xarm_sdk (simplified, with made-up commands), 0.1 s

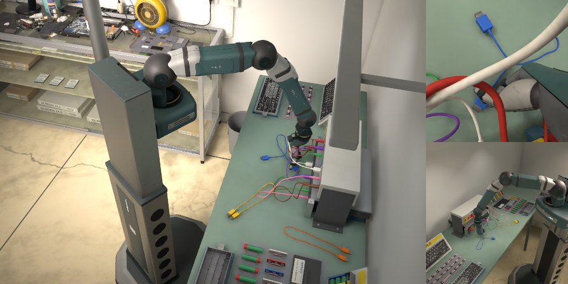R 492 -318 8, -18 -57 -80, 23 77 -60, 0, tips 52 49 116, 20 46 120, 5 40 64. Base. Camera -527 -981 1255, 46 56 -69, 77 -63 0
arm.set_servo_cartesian([492.2, -317.6, 7.7, -143.1, -0.2, 163.0])
arm.set_gripper_position(0)
arm.move_thumb(52.1, 48.9, 115.9)
arm.move_index(20.3, 46.2, 119.5)
arm.move_middle(5.2, 40.1, 64.2)
base.move(0.0, 0.0, 0.0)

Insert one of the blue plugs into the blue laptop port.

arm.set_servo_cartesian([492.4, -317.6, 8.7, -143.0, -0.2, 163.0])
arm.move_thumb(41.3, 53.9, 117.5)
arm.move_index(20.2, 44.0, 118.1)
arm.move_middle(5.7, 40.4, 64.0)
